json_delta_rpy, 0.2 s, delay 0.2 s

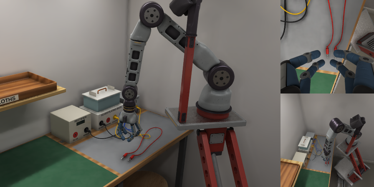R 257 408 105, 0 1 -100, -62 -78 0, 30, tips 18 -23 131, 18 23 131, -18 15 146, -18 -15 147. Base. Camera -1076 689 861, 91 -23 -35, -23 -97 5

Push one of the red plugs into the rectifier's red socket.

{"arm": {"position": {"x": 0.4, "y": 0.7, "z": -32.3}, "rotation": {"roll": 0.0, "pitch": 0.0, "yaw": 0.4}}}
